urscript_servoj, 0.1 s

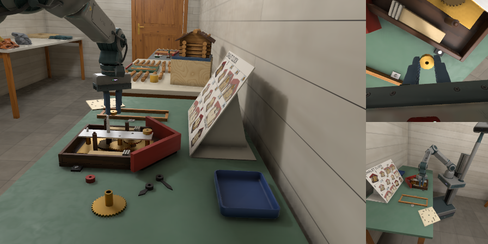R joints 18 56 62 92 -53 66 -42, 582 191 899, -1 1 -100, -99 -16 1, 24. Torso joints 497. Base. Camera 414 -680 1186, 41 84 -35, 91 -42 5
servoj([0.3221, 0.9817, 1.0882, 1.6069, -0.9246, 1.1491, -0.7386])
rq_move(199)
set_torso([0.497])
set_base([0.000, 0.000, 0.0000])

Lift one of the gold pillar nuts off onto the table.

servoj([0.2415, 1.0045, 0.9829, 1.5589, -0.9031, 1.0854, -0.3909])
rq_move(255)
set_torso([0.496])
